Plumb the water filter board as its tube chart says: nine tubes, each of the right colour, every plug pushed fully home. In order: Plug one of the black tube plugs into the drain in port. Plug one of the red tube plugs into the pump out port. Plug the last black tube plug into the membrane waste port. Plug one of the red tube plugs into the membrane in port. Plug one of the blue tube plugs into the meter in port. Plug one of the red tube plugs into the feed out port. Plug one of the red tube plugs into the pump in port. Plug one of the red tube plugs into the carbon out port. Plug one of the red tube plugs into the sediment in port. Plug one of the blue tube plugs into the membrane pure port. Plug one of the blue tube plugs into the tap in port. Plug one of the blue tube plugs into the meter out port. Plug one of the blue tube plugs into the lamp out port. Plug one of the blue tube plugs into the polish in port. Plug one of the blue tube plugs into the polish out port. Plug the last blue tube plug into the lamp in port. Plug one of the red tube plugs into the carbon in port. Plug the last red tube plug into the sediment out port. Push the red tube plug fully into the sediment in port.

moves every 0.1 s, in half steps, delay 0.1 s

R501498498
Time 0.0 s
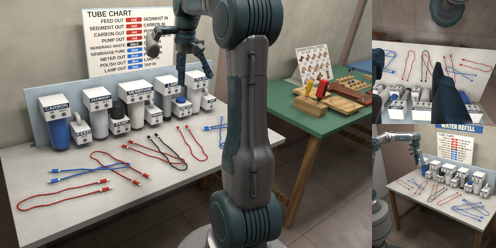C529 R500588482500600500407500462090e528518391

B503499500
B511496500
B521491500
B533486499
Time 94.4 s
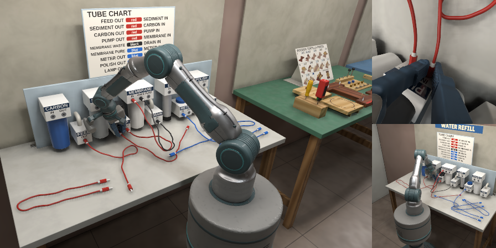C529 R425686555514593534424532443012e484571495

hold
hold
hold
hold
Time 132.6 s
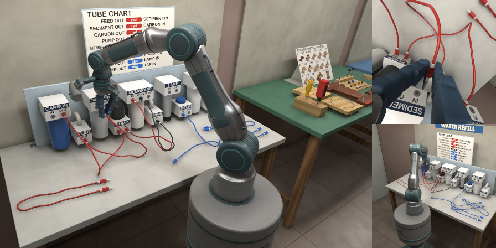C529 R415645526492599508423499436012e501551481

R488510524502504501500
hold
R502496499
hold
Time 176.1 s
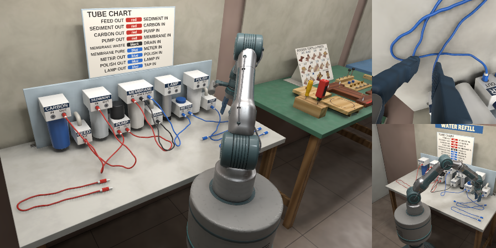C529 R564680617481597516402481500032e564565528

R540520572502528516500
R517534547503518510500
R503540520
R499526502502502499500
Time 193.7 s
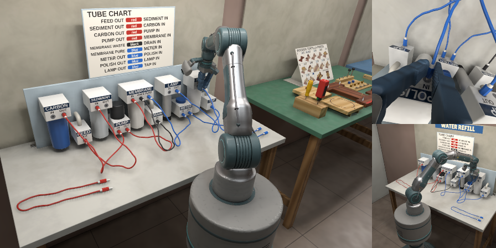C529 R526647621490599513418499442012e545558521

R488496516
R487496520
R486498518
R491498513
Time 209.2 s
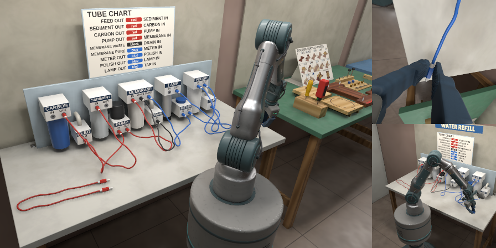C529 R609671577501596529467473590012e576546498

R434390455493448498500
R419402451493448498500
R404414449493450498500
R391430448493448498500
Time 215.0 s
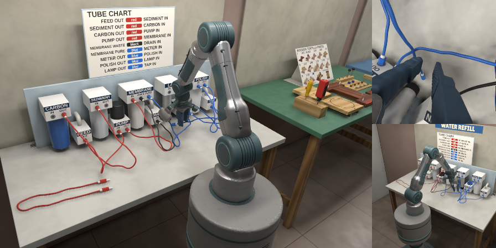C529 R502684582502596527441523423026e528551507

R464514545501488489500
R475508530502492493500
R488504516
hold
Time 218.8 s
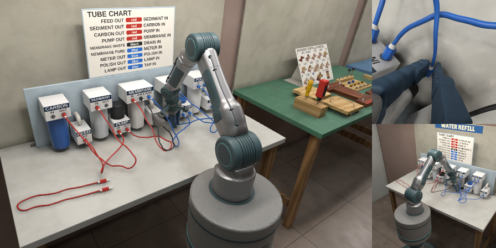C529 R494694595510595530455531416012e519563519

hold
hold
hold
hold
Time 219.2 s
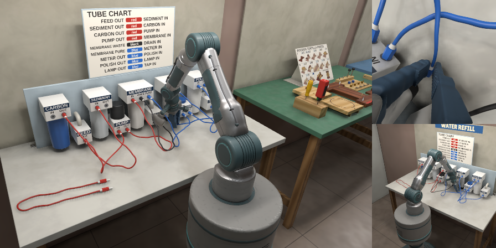C529 R494694595510595530455531416011e519563518

hold
R504484493501502502500
R508470485501504504500
R520458468500510508500
R530458451497516513500
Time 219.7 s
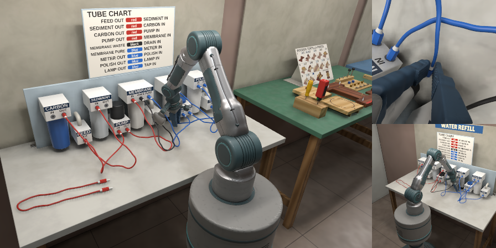C529 R495690593509595530453531417011e520561517

R538460442498518517500
R540462440498516517500
R538458440499514519500
R533450444497514519500
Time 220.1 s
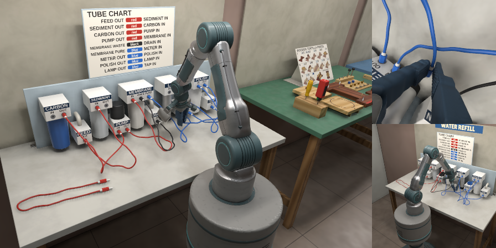C529 R501684584503596529442525423011e528552507

R523438455497512519500
R510428466495510520500
R499422480497510521500
R489418489499512521500
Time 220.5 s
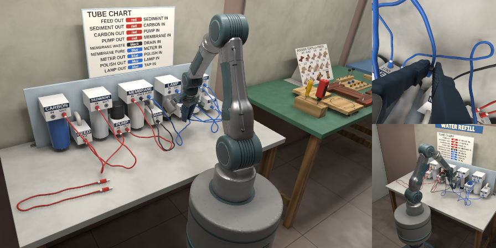C529 R506670574490596527432513428011e537543494

R483418498502512522500
R477420508504514522500
R471428522505514519500
R464436536509514516500
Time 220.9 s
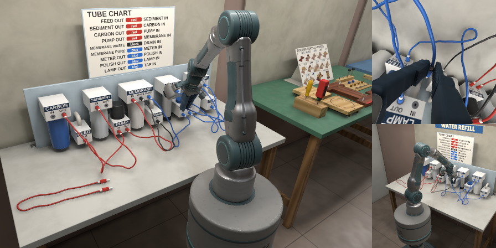C529 R502654574478593530424503435011e542538484

R459454548507510512500
R458470553506506509500
R465490547503504503500
R476502533
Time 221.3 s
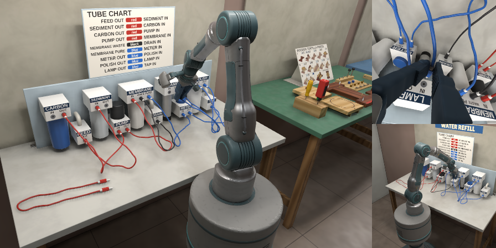C529 R494646584474590535420500440011e541539485

R490504515
R497498505
hold
hold
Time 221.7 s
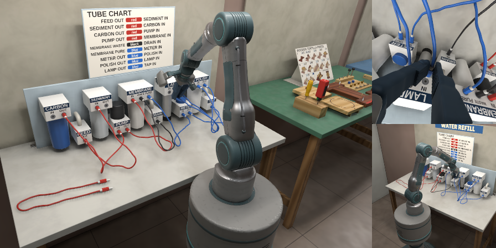C529 R492647588474590535420500441011e539540489

hold
hold
hold
R494498508502500501500
R488498516503502503500
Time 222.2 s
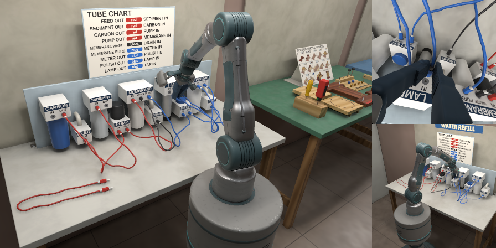C529 R492647588474590536420500441011e539540489

R485500521502502501500
R488498518
R491496513
R494496508
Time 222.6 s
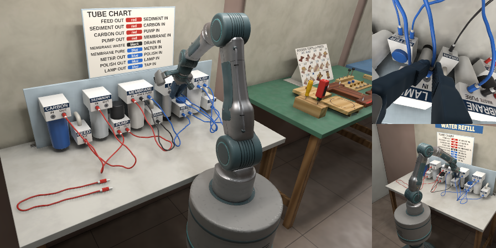C529 R489647592473589537419500441011e538542491

R495496505
R495496505
R497496505
hold
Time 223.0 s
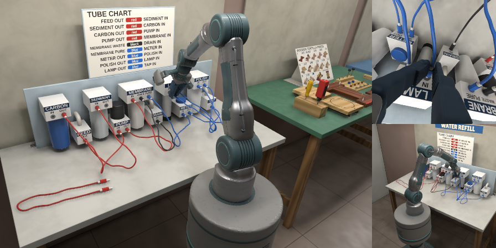C529 R488647593473589537419500441011e537542493

R501496502502500501500
hold
hold
hold
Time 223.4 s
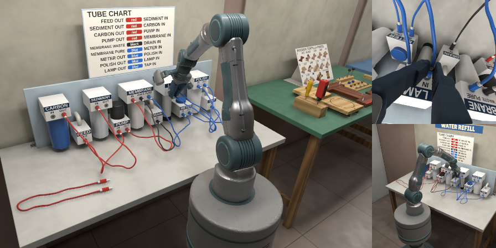C529 R487647593473589537419500441011e537542493

hold
R498496507
R494496510
R492496515
R492496515
R490496517
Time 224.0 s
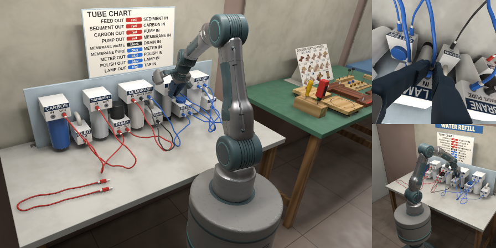C529 R487647594473589537419500441011e536543494

R489496520
R492496515
hold
hold
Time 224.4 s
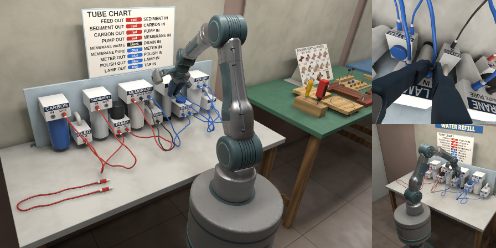C529 R486647595473589536419500441010e535544496

hold
R496496507
R499496502502500501511
R501496502
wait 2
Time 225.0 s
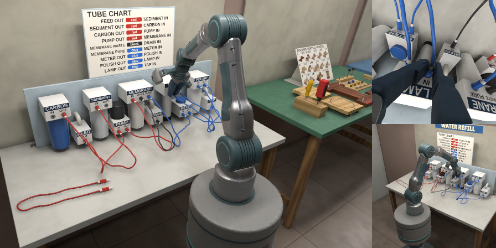C529 R486647596473589536419500441020e536544495

R503492495
R505476488502502499500
R511456478500508500500
R523448463495528503500
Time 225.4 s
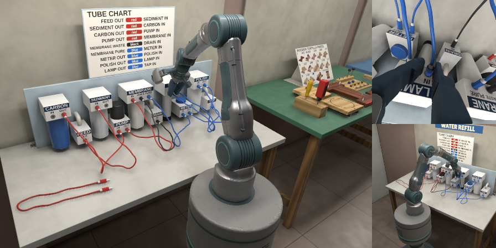C529 R486646595473589537419500441022e536543494

R534454449489550505511
R536474441485564506500
R530492436485568506500
R517508431486568508500
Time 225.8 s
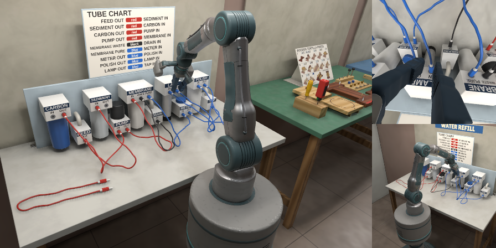C529 R492637586481590538406494467028e540539483

R502514429488568509500
R487518429489568511500
R479520431491568513500
R474522434492566515500
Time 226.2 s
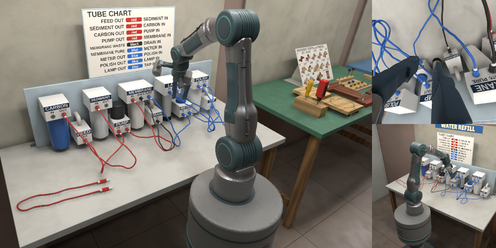C529 R494640574492593537401488509033e540537476

R472522435494566516500
R471522437496566518500
R471524439498566517500
R472530443500566516500
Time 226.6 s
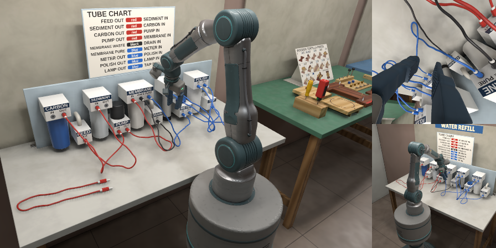C529 R488644561499594534418480553033e539536473

R472534450502562514500
R476534463501550512500
R482530478502534508500
R491518490501518504500
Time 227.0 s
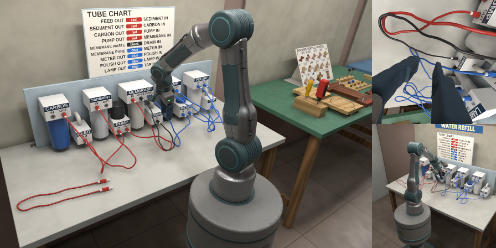C529 R482652550504594534454471584033e535537473

R498504494501506502500
hold
hold
hold
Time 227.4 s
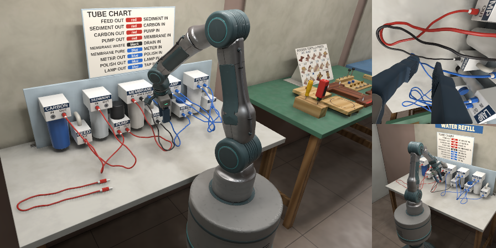C529 R480654549505594535462470587033e533537474

hold
hold
B497504500
B492511500
B485521500
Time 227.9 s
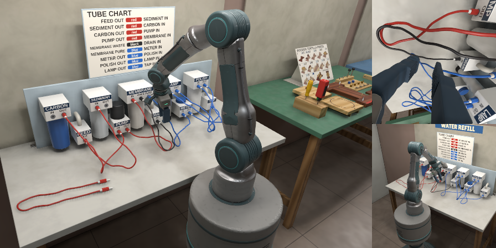C529 R480654548505594534462470587033e533537473

B479529500
R499498496 B473536499
B468543499
B464549499
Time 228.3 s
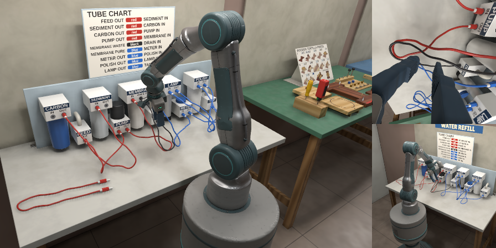C529 R473654537505594534462470587033e526537462

B461554500
B458557500
B457559500
B457559499
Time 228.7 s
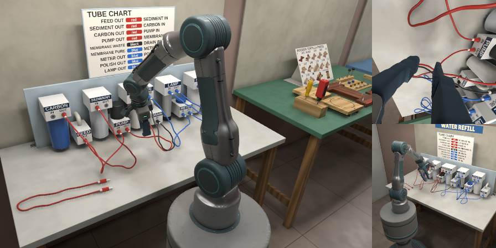C529 R460654515505594534462470587033e512537440

B457558499
B458556499
B461553500
B465548500
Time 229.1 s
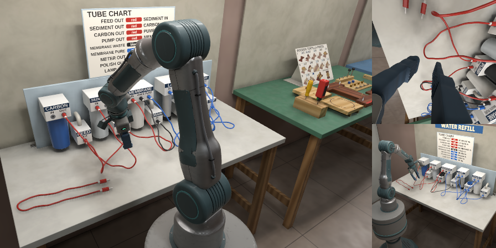C529 R444654490505594534462470588033e496537415

B470542500
B475535499
B480527499
B486518500
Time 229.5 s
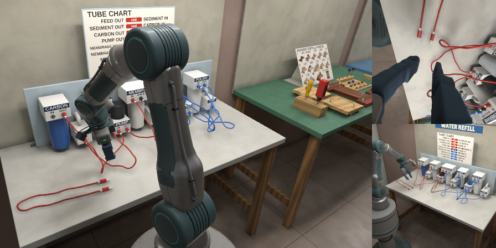C529 R432654472505594535462470588033e485537397

B492510500
hold
hold
hold
